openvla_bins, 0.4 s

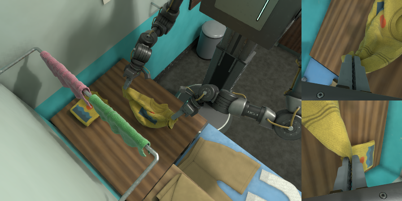R -131 -74 1078, -44 72 53, -38 39 -84, 4. L 114 79 986, -66 54 52, 40 -34 85, 2. Base. Camera 1882, -2 -46 -89

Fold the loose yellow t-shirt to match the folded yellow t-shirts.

123 119 114 108 130 145 14 137 148 101 103 130 133 0 128 128 128
